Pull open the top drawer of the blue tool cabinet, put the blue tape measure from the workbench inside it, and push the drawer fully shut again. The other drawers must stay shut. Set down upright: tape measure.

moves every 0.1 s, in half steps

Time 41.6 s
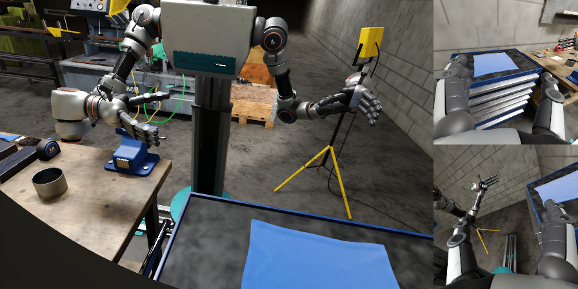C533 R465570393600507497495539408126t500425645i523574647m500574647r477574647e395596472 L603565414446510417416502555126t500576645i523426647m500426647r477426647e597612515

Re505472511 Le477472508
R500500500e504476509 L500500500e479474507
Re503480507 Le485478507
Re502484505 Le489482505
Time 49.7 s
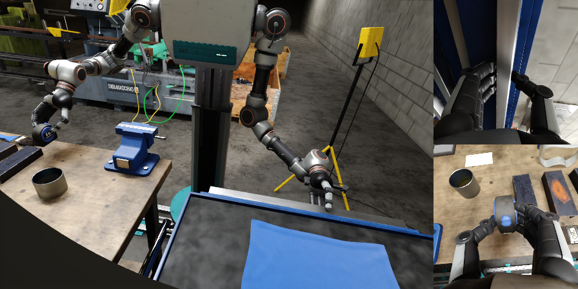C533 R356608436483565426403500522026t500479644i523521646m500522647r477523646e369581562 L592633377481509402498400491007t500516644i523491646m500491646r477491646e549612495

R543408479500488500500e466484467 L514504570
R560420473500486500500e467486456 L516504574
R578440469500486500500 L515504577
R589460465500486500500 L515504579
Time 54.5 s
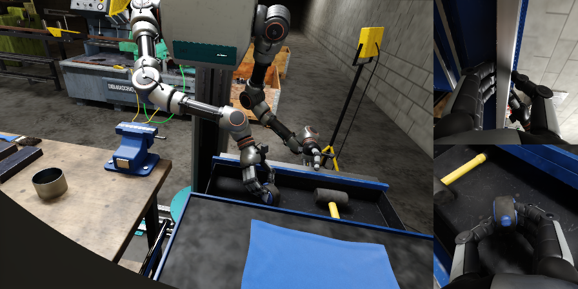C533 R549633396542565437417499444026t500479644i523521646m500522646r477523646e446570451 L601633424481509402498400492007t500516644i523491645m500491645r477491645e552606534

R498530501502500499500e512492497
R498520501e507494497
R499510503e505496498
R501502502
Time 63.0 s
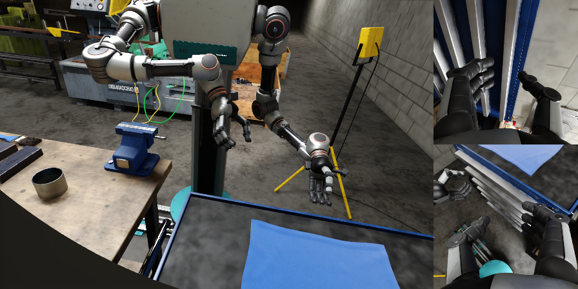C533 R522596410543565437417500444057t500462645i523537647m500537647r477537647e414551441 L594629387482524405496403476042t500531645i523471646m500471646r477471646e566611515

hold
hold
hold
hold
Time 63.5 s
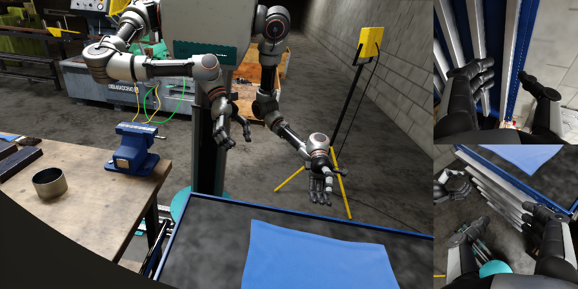C533 R522596410543565437417500444057t500462645i523537647m500537647r477537647e414551441 L594629387482524405496403476042t500531645i523471646m500471646r477471646e566611515

done
